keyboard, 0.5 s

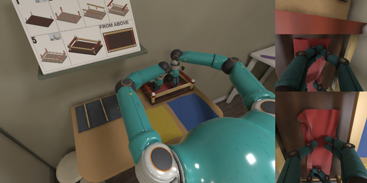R 228 666 766, 1 100 1, 41 0 -91, 18, tips 0 -18 145, 12 17 146, -12 17 146. L 100 671 743, -15 93 34, -38 -37 85, 0, tips 0 7 146, 12 -3 147, -12 -4 148. Base. Camera 719, -2 69 72, 100 3 0

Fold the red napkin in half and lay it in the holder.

L> a3 f1 w7 i3 j1
